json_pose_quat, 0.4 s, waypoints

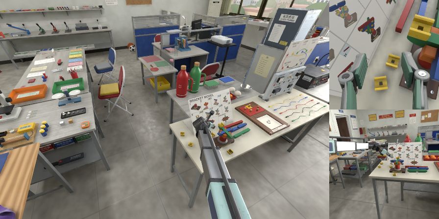R 884 221 148, 75 -24 -62, -30 -95 1, 50. Base. Camera 33 206 925, 71 32 -63, 42 -91 0
{"arm": {"position": [0.884, 0.221, 0.148], "rotation": [0.069, 0.888, -0.136, 0.433], "gripper": 0.050}, "base": [0.000, 0.000, 0.000]}

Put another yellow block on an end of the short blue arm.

{"arm": {"position": [0.874, 0.237, 0.023], "rotation": [0.045, 0.894, -0.093, 0.436]}}
